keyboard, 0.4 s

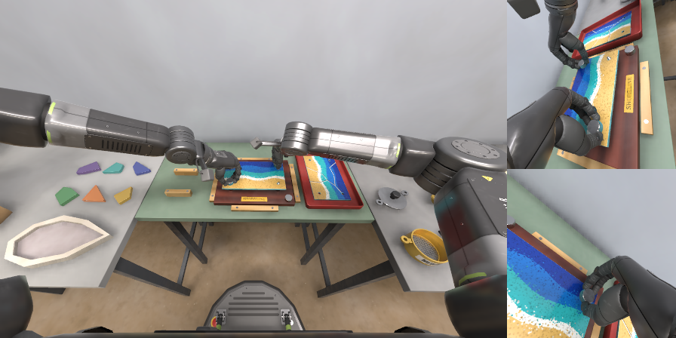R 90 461 440, 0 100 0, -3 0 100, 16, tips 14 30 124, 25 61 126, 6 61 125, -10 42 56, -22 41 51. L -82 461 358, -1 100 -1, -83 -1 -56, 16, tips 16 -31 124, 24 -61 126, 5 -63 125, -10 -42 56, -22 -42 51. Base. Head 0 46. Camera 527, 0 75 66, 100 0 0

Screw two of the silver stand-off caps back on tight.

R> w1 e24 x15 L> e23 x14 thumb -1 0 0 middle -1 0 0
